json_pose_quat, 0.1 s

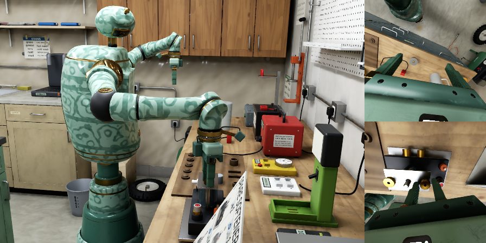R 392 -585 144, 0 0 -100, 16 -99 0, 33. L 309 341 310, 0 0 -100, 0 100 0, 110. Base. Camera 276 -1489 542, 4 97 -24, 100 -4 1
{"right": {"position": [0.392, -0.585, 0.144], "rotation": [0.002, 0.997, 0.078, -0.001], "gripper": 0.033}, "left": {"position": [0.309, 0.341, 0.310], "rotation": [0.000, 0.000, -1.000, 0.000], "gripper": 0.110}, "base": [0.000, 0.000, 0.000]}

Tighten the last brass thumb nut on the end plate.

{"right": {"position": [0.393, -0.585, 0.145], "rotation": [0.001, 0.997, 0.073, -0.001], "gripper": 0.017}}
